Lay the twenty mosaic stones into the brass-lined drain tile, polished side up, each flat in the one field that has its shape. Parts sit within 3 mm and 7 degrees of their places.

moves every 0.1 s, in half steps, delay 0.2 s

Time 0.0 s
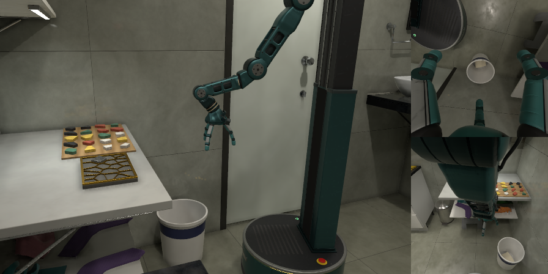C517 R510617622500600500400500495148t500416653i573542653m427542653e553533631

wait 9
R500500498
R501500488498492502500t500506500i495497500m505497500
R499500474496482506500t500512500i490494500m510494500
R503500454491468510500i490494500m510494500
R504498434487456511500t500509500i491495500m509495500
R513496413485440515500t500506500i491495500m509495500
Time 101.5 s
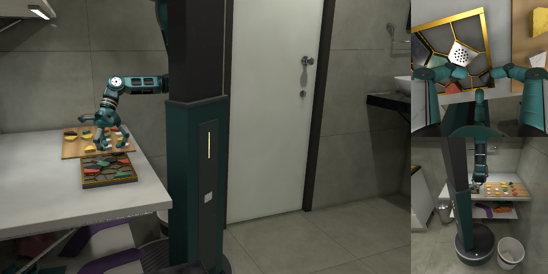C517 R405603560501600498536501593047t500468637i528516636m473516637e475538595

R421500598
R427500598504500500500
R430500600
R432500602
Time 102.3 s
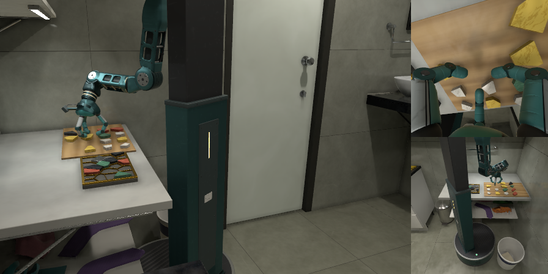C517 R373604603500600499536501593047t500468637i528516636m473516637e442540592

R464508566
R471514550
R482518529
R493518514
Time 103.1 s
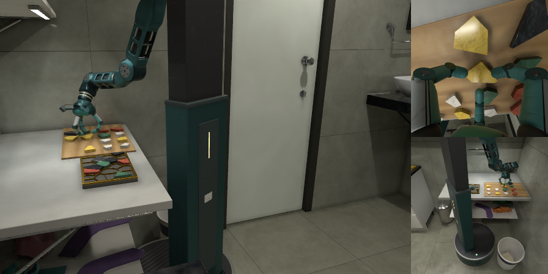C517 R363608622500600499535500594047t500468637i528516636m473516637e423534606

R498510500
R498520500500500498500
R500520500
R500514500t500502500i498499500m503498500
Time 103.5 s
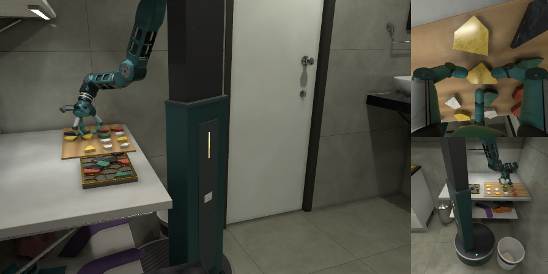C517 R363610622500600500535500594047t500468637i528516636m473516637e423534605

Rt500504500i496498500m505497500
R500502500
Rt500505500i496498500m502499500
Rt500501499i499500500
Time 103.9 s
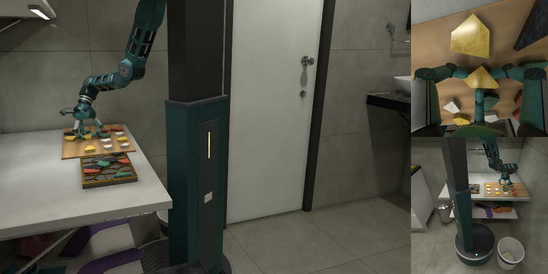C517 R363612622501600500535500594042t500470637i526515636m475514637e422533606

Rt500503499i497498499m504498498
Rt500504497i495497497m507496496
Rm506496497
R500498500
R500488500
R502476496
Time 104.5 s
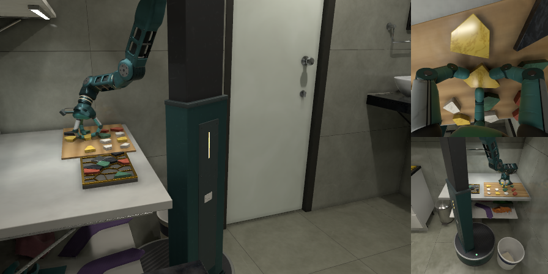C517 R363612622501600500535500594040t500471637i525514636m476514636e422533606

R509460478500504500500
R517454453500510500500
R528464421500516500500t500504498i495497497
R538478398500518500500t500505498i494497497m507496496
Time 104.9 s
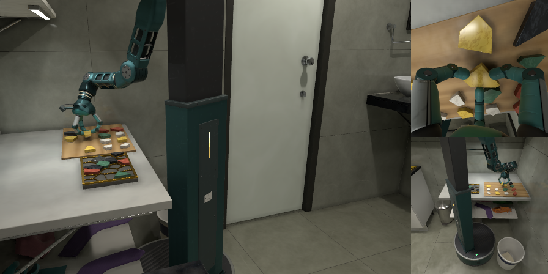C517 R364606619501600500537500593040t500472636i524514636m476514637e425535604

R542490386500520500500i493496497m508495496
R542498384500522500500
R544502384500522500500
R544502384500522502500
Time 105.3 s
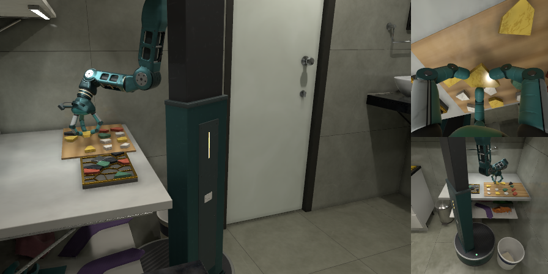C517 R371602597501600501550499587039t500472637i524514636m476514637e440540592

R542500384498522502500
R542500386498522500500
R538502396498520500500
R533506410498518502500
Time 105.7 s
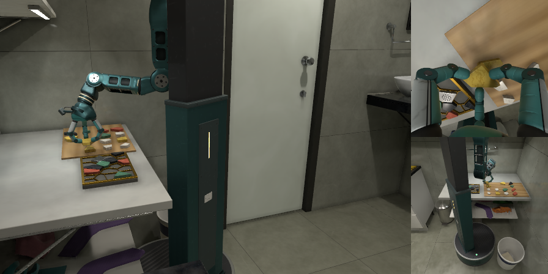C517 R381602572500600501563499577039t500472637i524514636m476514637e456541587

R526510427498514502500
R521512443498510500500
R514516465498506500500
R505516484498504500500
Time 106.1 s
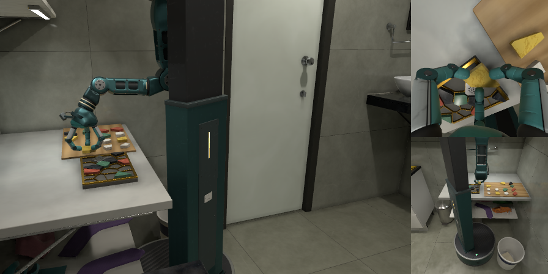C517 R387603554500600501572500569039t500472637i524514636m476514637e461541591

R500510496
hold
hold
R498506500498500496500
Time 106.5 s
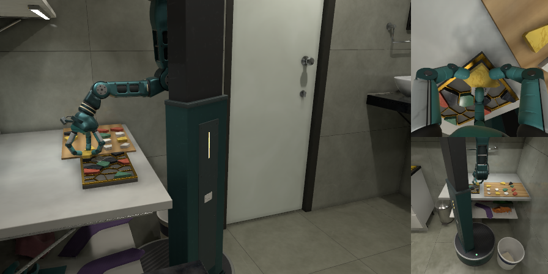C517 R388606550500600500574500567039t500472637i524514636m476514637e460541591

R498512500498502492500
R500516500498502494500
R502514500
R502512500
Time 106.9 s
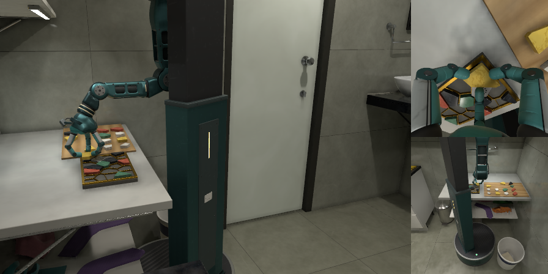C517 R388608550504600499574498567039t500472637i524514636m476514637e459541591

R502510500
hold
hold
R500502500t500504498i495497497m506496497
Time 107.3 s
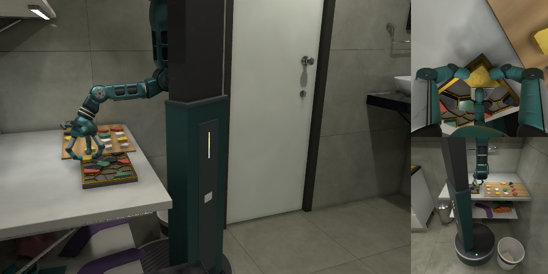C517 R389610550504600499574498567039t500472637i524514636m476514637e458541590

R500504500t500501499i498499499m502499499
Rt500499500i501500500m499500500
Rt500498500i501501500m499501500
Rt500497500i502501500m498501500
Rt500497500i503502500m497502501
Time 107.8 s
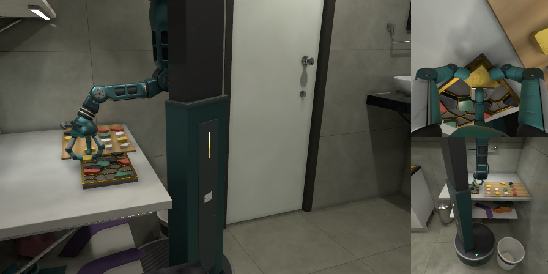C517 R389611550504600499574498567040t500472637i524514636m476514636e458541590

Rm496502501
R500498500m496503502
R500490502t500499500m495503502
R500478506t500502500i497499500m501499501
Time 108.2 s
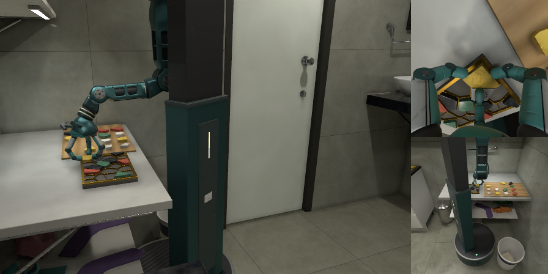C517 R389611550504600499574498567044t500468637i527516636m476514635e458541590

R490470528502502500500t500504500i496498500
R479470553502504500500i496498500
R470478580500508500500t500505500i496498500m505497499
R462488600500510500500t500501500i499499500m502499499
